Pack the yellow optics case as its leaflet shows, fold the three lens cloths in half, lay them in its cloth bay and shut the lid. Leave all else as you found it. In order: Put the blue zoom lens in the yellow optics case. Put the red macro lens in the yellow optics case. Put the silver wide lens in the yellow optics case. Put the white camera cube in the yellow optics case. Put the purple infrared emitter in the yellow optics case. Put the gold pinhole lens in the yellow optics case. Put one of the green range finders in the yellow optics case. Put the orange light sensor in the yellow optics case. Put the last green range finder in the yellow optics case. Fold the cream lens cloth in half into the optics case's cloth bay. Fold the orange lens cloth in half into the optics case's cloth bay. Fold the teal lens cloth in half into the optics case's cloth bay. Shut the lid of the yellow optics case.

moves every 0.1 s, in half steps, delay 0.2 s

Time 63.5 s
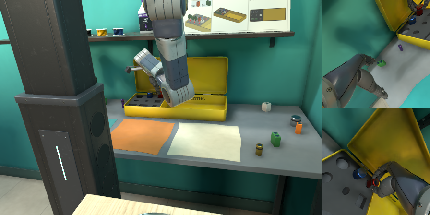C524 R493604535523597505518490598018t515528624i523560625m506562625r490543556l478542551e511571437 L402596534501600500449500414096t515512623i521394624m504394625r487393622l472396602e408575447

R501498497500500504500
hold
R501498497502500503500
R499502498
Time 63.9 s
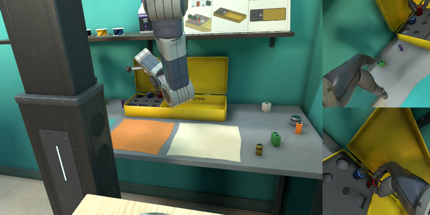C524 R493604535521598505518491598018t514528624i523560625m506562625r490543556l478542551e511571436 L402596534501600500449500414096t515512623i521394624m504394625r487393622l472396602e408575447

R499506498
R500508500t501518495i499495498m500489495
R502508499
R501508497
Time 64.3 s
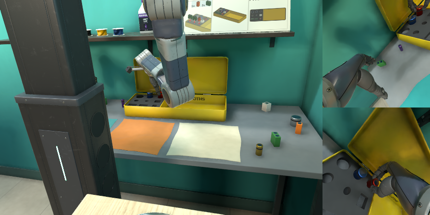C524 R492605535520598506518490598018t514528624i523560625m506562625r490543556l478542551e511572435 L402596534501600500449500414096t515512623i521394624m504394625r487393622l472396602e408575447

R501510497
R501510497
R501508497
R501506497
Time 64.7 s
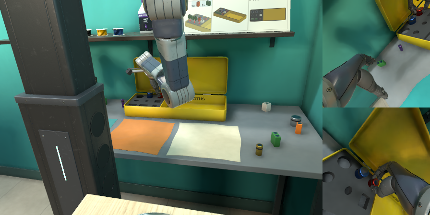C524 R493608535520598506518490598018t515528625i523561625m506562625r490543556l478542551e511572435 L402596534501600500449500414096t515512623i521394624m504394625r487393622l472396602e408575447

hold
R499504498
hold
R501498497
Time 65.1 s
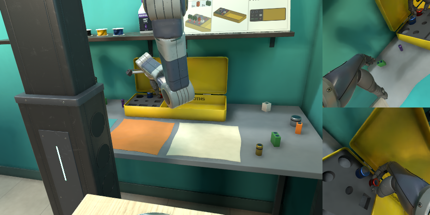C524 R493608535520598506518490598018t515528625i523561625m506562625r490543556l478542551e511572435 L402596534501600500449500414096t515512623i521394624m504394625r487393622l472396602e408575447

hold
hold
hold
hold
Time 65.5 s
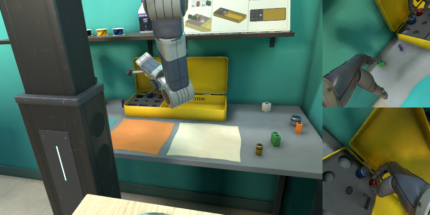C524 R493608535520598506518490598018t515528625i523561625m506562625r490543556l478542551e511572435 L402596534501600500449500414096t515512623i521394624m504394625r487393622l472396602e408575447

hold
Rt501513497i499496499m500492497
Rt500504499i500499500m500498499
Rt500499500i500501500m500501500
Rt500498500i500502500m500502500
Rt500497500i500503500m500503500
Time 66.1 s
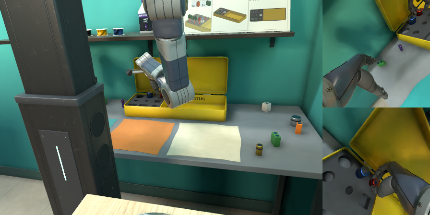C524 R493608535520598506518490598019t515528625i524561625m506562625r490543556l478542551e511572435 L402596534501600500449500414096t515512623i521394624m504394625r487393622l472396602e408575447

Rt500496500i500505500m500504500
Ri500506500m500505500r500499502l500500503
Rt500499500r500498506l500499504
Rr500499504l501498506
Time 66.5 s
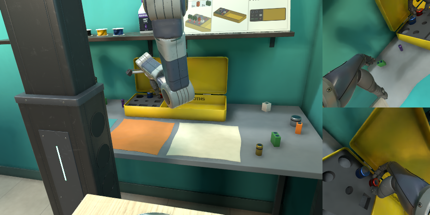C524 R493608535520598506518490598026t515524625i524565625m506566625r490543556l478542551e511572435 L402596534501600500449500414096t515512623i521394624m504394625r487393622l472396602e408575447

Rr500497504l501498503
Rr500498504l500499502
Ri500501500m501500500l500500502
Rl500500502
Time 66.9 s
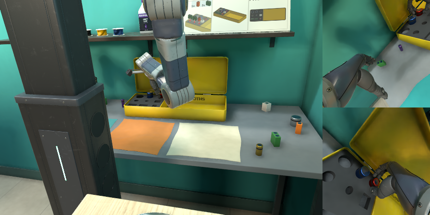C524 R493608535520598506518490598031t515523625i524569625m506570625r490541561l479540556e511572435 L402596534501600500449500414096t515512623i521394624m504394625r487393622l472396602e408575447

Rr500501501
Rr500501501
Rr500501501l500499501
Rr500500501
hold
R503500496l501500500
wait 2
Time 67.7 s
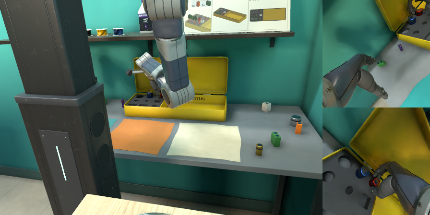C524 R493608535520598506518490598032t515523625i524570625m507570625r490540566l478539559e511572435 L402596534501600500449500414096t515512623i521394624m504394625r487393622l472396602e408575447

R500496500
R499486498
R502476495i500501500m500501500
R511468487
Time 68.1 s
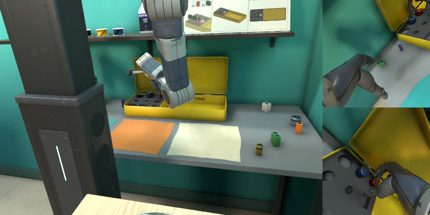C524 R493608534520598506518490598032t515523625i524570625m507570625r490540566l479539559e511572434 L402596534501600500449500414096t515512623i521394624m504394625r487393622l472396602e408575447

R522466474499502503500t500496499i500504500m500504500
R540474452500502504500
R558486436500504504500t500496500i500503500m500504500
R570494433500506504500t501497500i500502500
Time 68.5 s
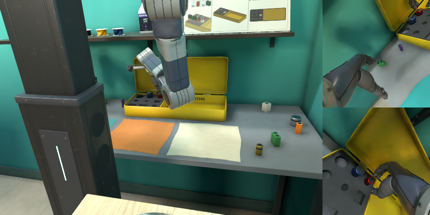C524 R495602532519598506519490598034t515523624i524572625m507571625r490540566l479539559e511573432 L402596534501600500449500414096t515512623i521394624m504394625r487393622l472396602e408575447

R577496441499508503500i500502500m500502500
R582498450499510503500
R586500454499510503500t500499500i500502500m500502500
R589500455501510502500
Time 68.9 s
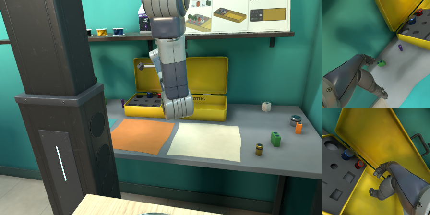C524 R510600518516599506523491597042t515518624i524575625m507575625r490540566l479539559e509576416 L402596534501600500449500414096t515512623i521394624m504394625r487393622l472396602e408575447

R587500456501510502500t500498500
R587500456501510502500
R587500456501512502500i500501500m500501500
R586500454501512502500
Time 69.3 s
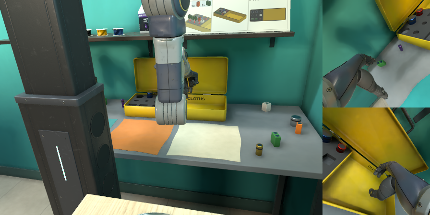C524 R529600508514599505531491595045t515517624i524577625m507577625r490540566l479539559e504576407 L402596534501600500449500414096t515512623i521394624m504394625r487393622l472396602e408575447

R587498456501510502500t500499500i500502500m500501500
R587500456499510503500
R589500455499510503500t500498500m499501500
R588500453501512502500
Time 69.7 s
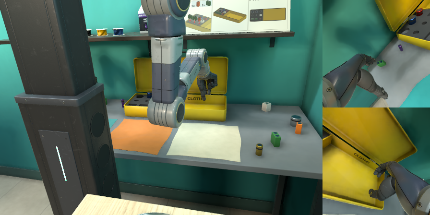C524 R548600498513599505538491592047t515516624i524578625m507578625r490540566l479539559e501576405 L402596534501600500449500414096t515512623i521394624m504394625r487393622l472396602e408575447

R586498454501512502500i500501500m500502500
R587500456501510502500
R587498456501510502500t500499500i500501500
R586500454501510502500m500501500
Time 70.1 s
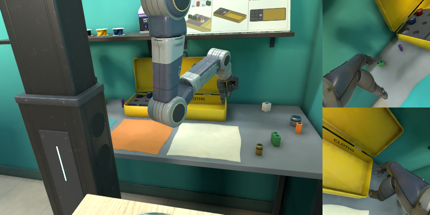C524 R568600488511599504546491588050t515514624i524579625m506579625r490540566l479539559e502576409 L402596534501600500449500414096t515512623i521394624m504394625r487393622l472396602e408575447

R587500456500510500500t500498500i500501500
R587500458498510501500
R588502460501510502500
R590508468501510502500
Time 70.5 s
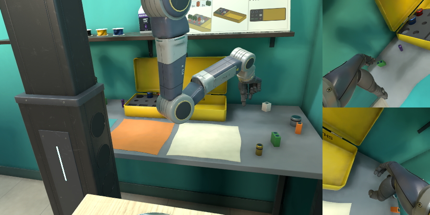C524 R588601479510599504553492584053t515513624i524580625m506581625r490540566l479539559e509576415 L402596534500600500449500414096t515512623i521394624m504394625r487393622l472396602e408575447

R591512474500508500500
R592512476500506500500e565482518
R590512477502506499500
R580510478501506497500
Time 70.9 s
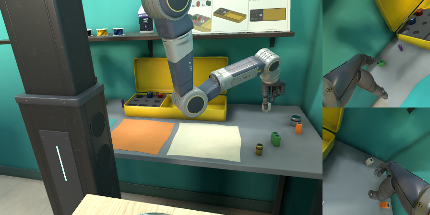C524 R608603472509600503559492581054t515512624i524581625m506581625r490540566l479539559e521573422 L402596534500600500449500414096t515512623i521394624m504394625r487393622l472396602e408575447

R566508483499506498500
R546506488
R527502492502502499500
R511500496
